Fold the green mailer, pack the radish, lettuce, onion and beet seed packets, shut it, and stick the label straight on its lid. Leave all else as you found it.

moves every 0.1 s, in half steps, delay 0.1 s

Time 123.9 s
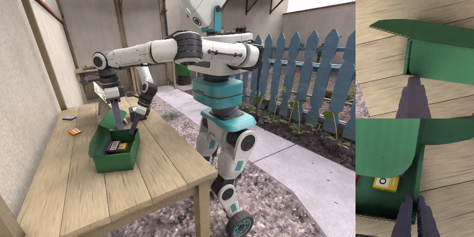C524 R426613466450586496492500600010e442517531 L433581415501600500465500594000e505509395

hold
R500500500500500500497
R500500500500500500497
R500500500500500500497
hold
R500500498500498500497
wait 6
L490476500
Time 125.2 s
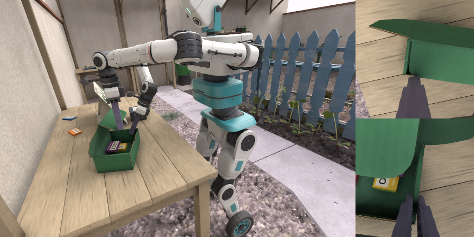C524 R426613466450586496492500600009e442517531 L433581415501600500465500594000e505509395

L484448499
R500500498 L490428500
R502500500 L500422500500502502526
R509500509500490500500 L508430499505510507500
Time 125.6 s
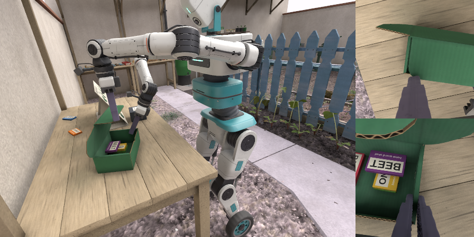C524 R426613466450586496492500600009e442517531 L431567415500600500465500594000e505503398

R517500520500480500500 L512448498508520511540
R520500525500478500500 L510474496510526515540
R518500525500478500500 L504498497513528518540
R518500522500478500500 L499512496513530518540
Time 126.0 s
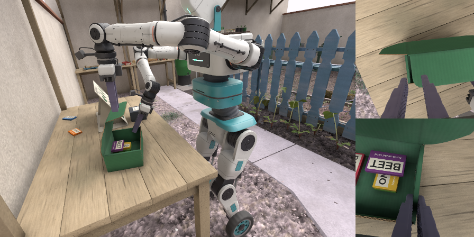C524 R430613471451586488476500597009e441515539 L433560414489599509483490598045e512501389

R519500519502478500500 L499514496513530518540
R519500519502478500500 L500514498515530518540
R519500517500480500523 L500514498513528516540
R512500510500488500500 L500510498508516511523
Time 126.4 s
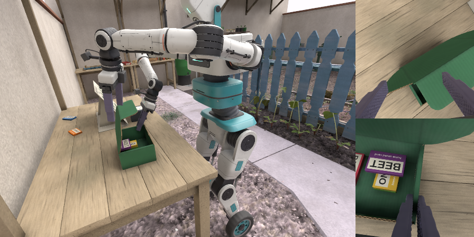C524 R434613475454586480460500592009e441513546 L433563413480595522508479597125e519507380

R503500504 L500502500
L500500500500500500500
hold
hold
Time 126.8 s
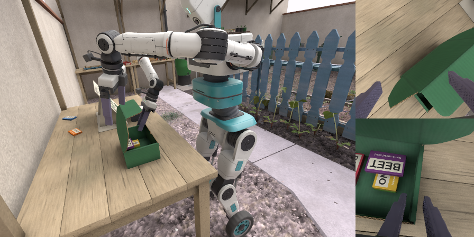C524 R434613475454586479459500591032e441513547 L433563413478595524510478597128e520508379

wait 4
R498500502 L500500502
hold
hold
hold
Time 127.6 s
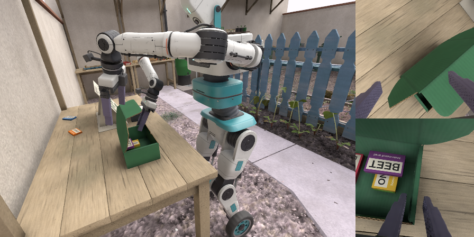C524 R434613475454586479459500591032e441513547 L433563414478595523510478597128e520508379

R500500500500500500493 L515502504496508513500
L528504508490514526500e556494459
R502500500 L532504509489516530500
L530506511491516530500
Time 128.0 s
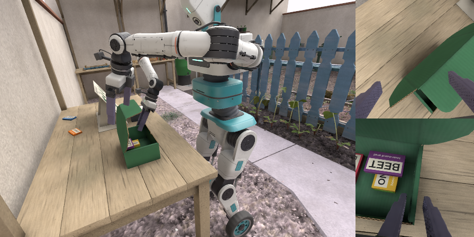C524 R434613475454586479459500591025e441513547 L437564415466592520521487597128e529507372

R500502500500500500493 L528516512492514526500
R500500500 L526528510493512521500
R500500500500500500493 L515538508496508511500
L507546503
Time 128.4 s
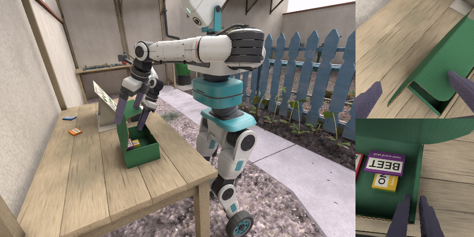C524 R434613475454586479459500591011e441513547 L442568417453586519531496595128e538510367

R498500500500500500496 L498552498
L493546495500500500500
L493528497
hold
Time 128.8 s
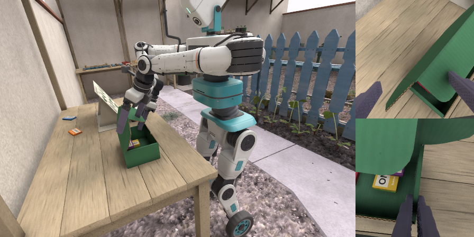C524 R434613475454586479459500591009e441513547 L442578417453586519531496595128e538515366

R500500500502500500497
hold
R500500500500500500497
hold
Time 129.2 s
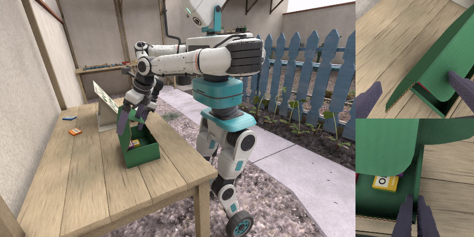C524 R434613475454587480459500591009e441513547 L442578417454586519531496595128e538515366

hold
L491510493497488492500
L480518489495478483500
L476516490492478477500
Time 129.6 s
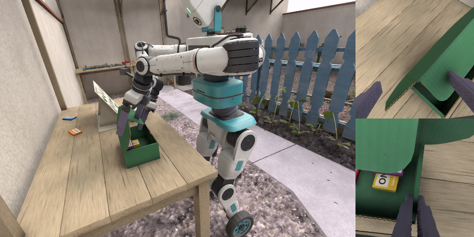C524 R434613475454587480459500591009e441513547 L441579416456589516526496596128e536515367

L478514489490478475500
L478510487490478475500
L480508487488478476481
L491504495491480481500
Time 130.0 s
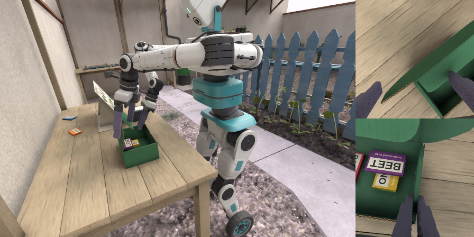C524 R434613476454587480460500592009e441513547 L436581414472596505510497599128e524512375

L504500501496480488466
L510498500499480492500
L510500500499482492473e492486511
L511500504498482490500
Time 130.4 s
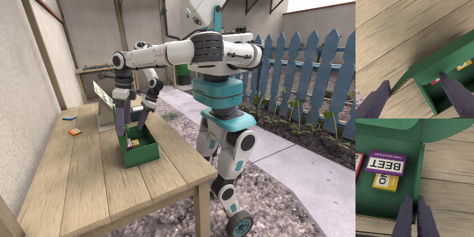C524 R434613475454586480459500591009e441513547 L437581414482598499495500600076e517509381

L511500506500480490477
L511500506501478492500
L511500506501478492471
L509500507502478489500
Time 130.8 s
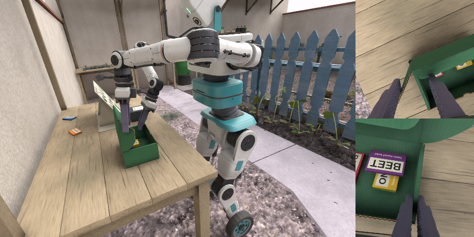C524 R434613476454586480460500591009e441513547 L440581415488599498482500598045e515508383

L507500509502480489466
L507500509502480489500
L505500507505480491500
L503500506505480491500
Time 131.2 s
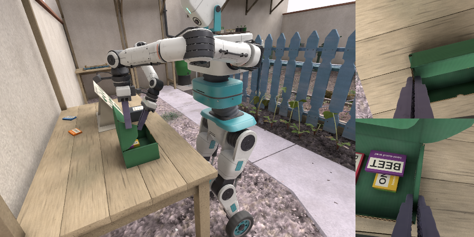C524 R434613476454586480459500591009e441513547 L441581416496600498467500594002e512508386

L501502506503484491500
hold
L502504502502498498500
hold
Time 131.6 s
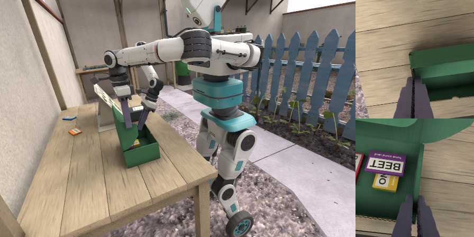C524 R434613476454586480459500591009e441513547 L441581417499600499458501591002e511508388

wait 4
R500500498500500500523
hold
hold
hold
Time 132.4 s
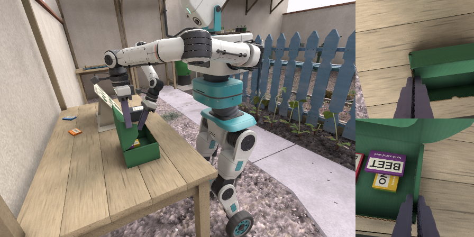C524 R434613475454586480459500591018e441513547 L441581417499600499458500591002e511508388

hold
hold
R507482505
R524448512500500498500
